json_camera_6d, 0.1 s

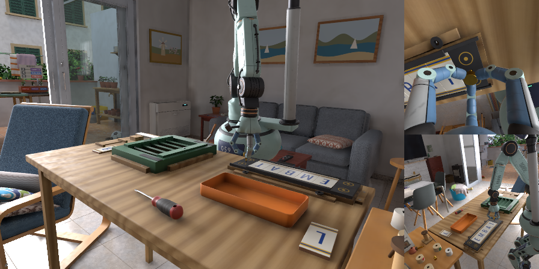R 163 80 959, -3 98 21, -1 -21 98, 19, tips 0 -19 132, 15 8 132, -15 8 132. Base. Camera 319, 3 -98 -21
{"arm": {"position": [0.163, 0.080, 0.959], "rotation": [-1.000, -0.026, -0.011, -0.006, -0.211, 0.978], "gripper": 0.019, "thumb": [0.000, -0.019, 0.132], "index": [0.015, 0.008, 0.132], "middle": [-0.015, 0.008, 0.132]}, "base": [0.000, 0.000, 0.000]}

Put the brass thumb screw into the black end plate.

{"arm": {"position": [0.165, 0.083, 0.961], "rotation": [-1.000, -0.025, -0.006, 0.000, -0.209, 0.978], "gripper": 0.005, "thumb": [0.000, -0.014, 0.129], "index": [0.007, 0.003, 0.127], "middle": [-0.007, 0.004, 0.127]}, "base": [0.000, 0.000, 0.000]}
